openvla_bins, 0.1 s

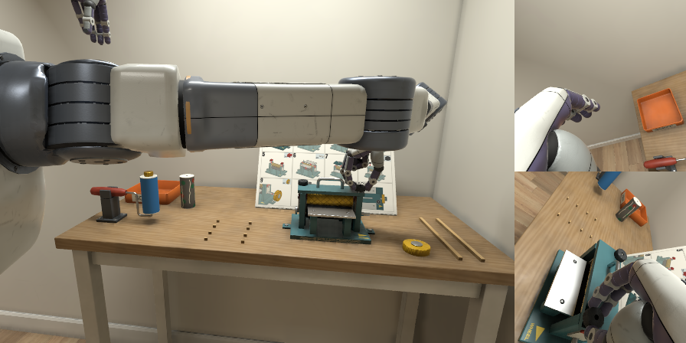R 248 32 729, -2 95 31, -95 -12 30, 17, tips 14 29 124, 24 62 125, 6 60 125, -10 43 56, -22 42 51. L -374 -320 704, -1 97 24, 16 24 -96, 96, tips 15 12 123, 21 -106 124, 4 -106 125, -13 -107 122, -28 -104 102. Base. Camera 335, 1 -97 -24

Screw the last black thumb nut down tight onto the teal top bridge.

128 128 128 129 163 136 4 128 128 128 128 128 128 128 128 128 128 128 128 128 128 128 128 128 128 128 128 128 255 128 128 128 128 128 128 128 128 128 128 128 128 128 128 128 128 128 128
